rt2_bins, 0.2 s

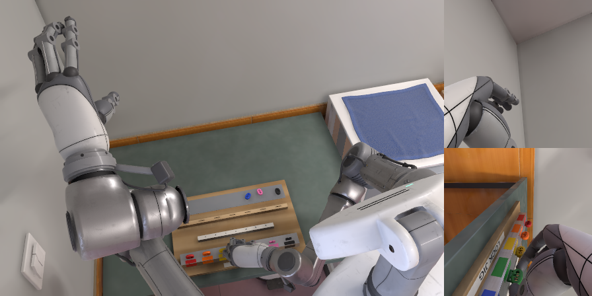R 492 -75 46, 71 -39 -59, 52 85 7, 9, tips 17 33 122, 18 69 124, 7 48 73, -11 45 64. L 504 147 852, 77 -62 -17, -35 -19 -92, 104, tips 9 10 133, 25 -112 135, 6 -113 135, -11 -113 131. Base. Camera -7 313 1235, 52 -39 -76, -66 -75 -8

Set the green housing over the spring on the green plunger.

0 128 128 128 128 128 128 255 128 127 128 128 129 129 128 128 128 128 128 129 128 128 128 128 128 128 0 128 128 128 128 128 128 128 128 128 128 128 128 128 128 128
